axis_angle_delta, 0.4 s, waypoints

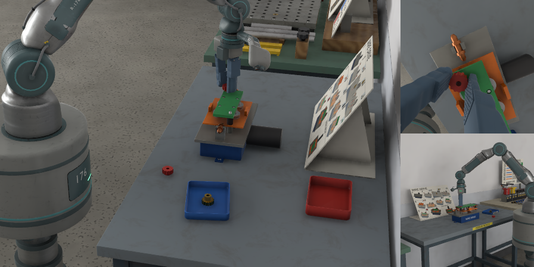R 503 341 145, 1 0 -100, 78 -62 0, 26. Base. Camera 867 -1450 941, -22 86 -46, 97 25 2

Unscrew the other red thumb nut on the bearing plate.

position: 0.2 0.4 -0.1; rotation: -0.02 0.02 1.00 18.4; gripper: 0.0
base: 0.0 0.0 0.0
